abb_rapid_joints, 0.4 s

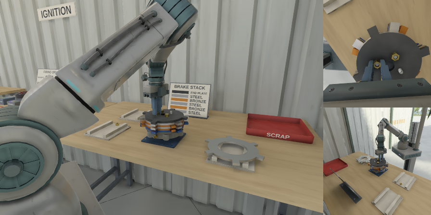R joints 2 53 61 86 -48 70 -32, 537 320 134, 0 0 -100, 99 15 0, 16. Torso joints 511. Base. Camera 88 -332 370, 57 78 -27, 81 -59 -2
MoveAbsJ [2.2,53.1,61.2,86.1,-48.4,69.8,-32.2], vmax, fine, tool0;
g_MoveTo 16.1;
Set_torso [510.6];
Set_base [0.0,0.0,0.0];

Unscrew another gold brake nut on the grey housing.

MoveAbsJ [5.5,59.5,70.8,86.0,-57.0,75.6,-83.9], vmax, fine, tool0;
g_MoveTo 0.0;
